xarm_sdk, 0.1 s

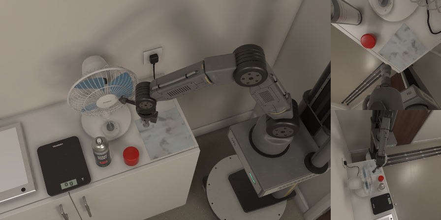R 508 -180 189, -1 0 -100, -56 -83 0, 40. Base. Camera 748 494 1498, -22 -47 -86, -93 36 4
arm.set_servo_cartesian([507.7, -180.2, 189.4, 179.8, 0.3, -34.4])
arm.set_gripper_position(850)
base.move(0.0, 0.0, 0.0)

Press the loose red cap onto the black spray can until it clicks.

arm.set_servo_cartesian([546.7, -161.8, 161.4, 180.3, 0.1, -38.9])
